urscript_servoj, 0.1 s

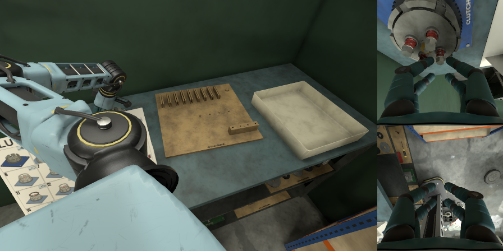R joints 94 64 -83 113 -85 99 -23, 434 -259 274, 0 0 -100, -30 -96 0, 15, tips 19 -16 131, 19 15 131, -19 16 131, -19 -16 131. L joints 80 127 -108 98 -114 78 -146, 58 695 121, -40 27 -87, -56 -83 0, 21, tips 19 18 131, 19 -19 131, -19 -18 131, -19 18 131. Torso joints 744. Base. Head 58 49. Camera 92 68 641, 34 56 -75, 85 -52 0
servoj([1.6393, 1.1126, -1.4532, 1.9691, -1.4767, 1.7227, -0.4045]) # right
rq_move(221) # right
set_thumb([0.019, -0.016, 0.131]) # right
set_index([0.019, 0.015, 0.131]) # right
set_middle([-0.019, 0.016, 0.131]) # right
set_ring([-0.019, -0.016, 0.131]) # right
servoj([1.3994, 2.2239, -1.8839, 1.7113, -1.9900, 1.3658, -2.5505]) # left
rq_move(208) # left
set_thumb([0.019, 0.018, 0.131]) # left
set_index([0.019, -0.019, 0.131]) # left
set_middle([-0.019, -0.018, 0.131]) # left
set_ring([-0.019, 0.018, 0.131]) # left
set_torso([0.744])
set_base([0.000, 0.000, 0.0000])
set_head([1.0204, 0.8498])

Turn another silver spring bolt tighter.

servoj([1.6405, 1.1113, -1.4525, 1.9679, -1.4756, 1.7243, -0.4042]) # right
set_thumb([0.019, -0.016, 0.130]) # right
set_ring([-0.019, -0.015, 0.130]) # right
servoj([1.4338, 2.1713, -1.8907, 1.6252, -1.9271, 1.4496, -2.4290]) # left
set_index([0.019, -0.018, 0.132]) # left
set_base([0.000, 0.000, -0.0001])
set_head([1.0186, 0.8496])
